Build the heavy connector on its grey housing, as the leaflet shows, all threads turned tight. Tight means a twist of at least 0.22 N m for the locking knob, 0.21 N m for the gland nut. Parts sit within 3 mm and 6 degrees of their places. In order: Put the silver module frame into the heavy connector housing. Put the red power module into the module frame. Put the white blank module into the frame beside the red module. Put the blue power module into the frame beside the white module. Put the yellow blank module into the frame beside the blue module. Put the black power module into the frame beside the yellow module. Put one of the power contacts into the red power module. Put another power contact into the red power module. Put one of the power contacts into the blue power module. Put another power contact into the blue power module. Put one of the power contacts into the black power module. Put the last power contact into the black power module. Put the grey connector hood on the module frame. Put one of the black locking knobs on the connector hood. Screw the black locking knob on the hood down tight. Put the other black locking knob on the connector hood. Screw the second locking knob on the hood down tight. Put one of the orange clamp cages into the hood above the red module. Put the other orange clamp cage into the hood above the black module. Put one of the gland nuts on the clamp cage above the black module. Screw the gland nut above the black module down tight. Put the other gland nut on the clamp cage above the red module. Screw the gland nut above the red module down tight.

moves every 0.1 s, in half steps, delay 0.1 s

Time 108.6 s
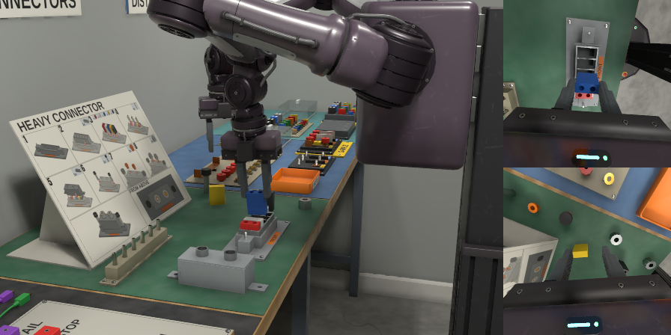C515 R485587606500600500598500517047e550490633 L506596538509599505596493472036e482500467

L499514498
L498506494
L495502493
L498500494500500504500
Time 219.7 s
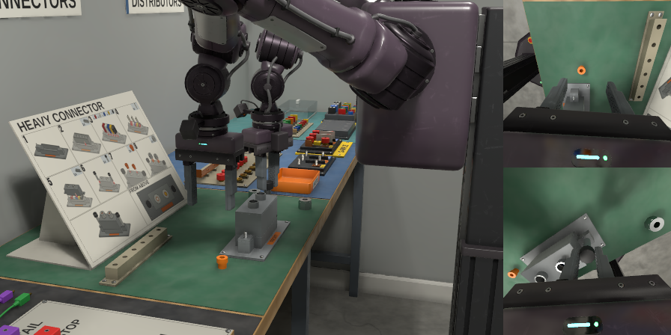C515 R512595557500600500583500556024e536477609 L486587502500600500407500537063e495490434

R502498499501608502500e494520517
R502498499501608502500
R502498499500610500500e495518515
R502498499500610500500
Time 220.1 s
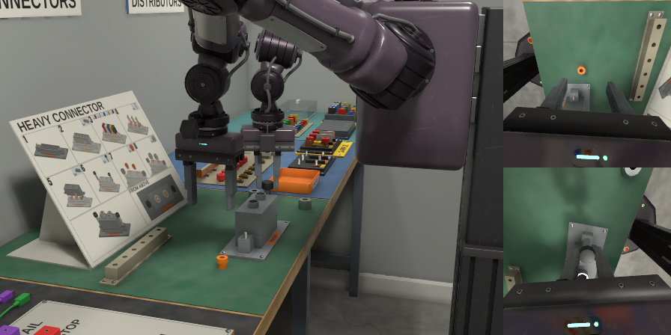C515 R512595557500600500599500487024e535481612 L486587502500600500407500537063e495490434

R502498499501610502500
R502498499501608502500e495520515
R502498499500608500500
R502498499500610500500e496518512
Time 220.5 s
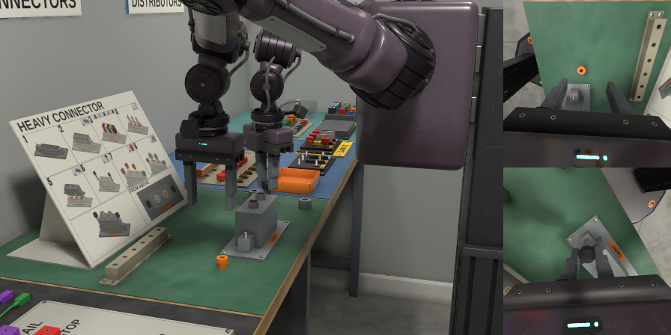C515 R512595557500600500557500418024e534485615 L486587502500600500407500537063e495490434

R502498499501610502500
R502498499501608502500
R502498499500610500500e497518510
R502498499500610500500
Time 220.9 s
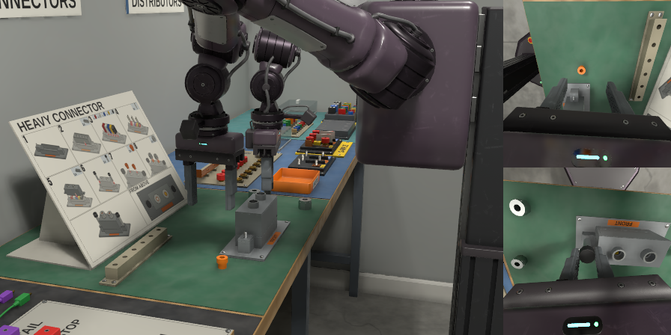C515 R512595557500600500477500403024e534490618 L486587502500600500407500537063e495490434

R502498499501608502500
R502498499500608500500e497518508
R502498499500610500500
R502498499500610500500
